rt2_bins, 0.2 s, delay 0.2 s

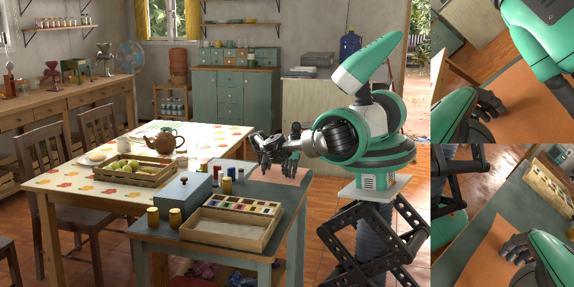R 434 -199 815, 1 0 -100, -31 95 0, 60, tips 15 9 125, 21 84 125, 4 84 125, -13 85 122, -27 87 109. L 571 -166 815, 0 -1 -100, -29 96 -1, 61, tips 15 -9 125, 21 -84 126, 4 -84 125, -13 -85 122, -28 -87 109. Base. Camera -541 1618 1594, 60 -75 -29, -78 -62 -2

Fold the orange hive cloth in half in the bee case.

0 128 128 128 128 128 128 150 128 129 128 128 126 128 128 127 128 128 125 128 128 125 128 128 128 128 128 128 128 147 128 128 128 128 131 128 128 129 128 128 131 128 128 131 128 128 128 128
